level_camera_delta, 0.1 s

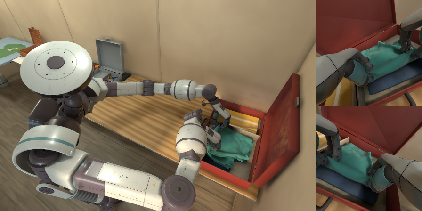R 284 918 631, 6 99 10, 86 0 -51, 4, tips 20 50 152, 27 74 154, 6 73 154. L 373 918 780, -6 99 -11, -86 1 51, 2, tips 26 -46 153, 39 -69 155, 6 -69 154. Base. Camera 1006, -3 67 74, 100 4 0

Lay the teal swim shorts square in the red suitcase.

R497506503500500500496t506531486i501477490m501488494 L496506502500500500498t500465484i491522490m501511494 B500500500
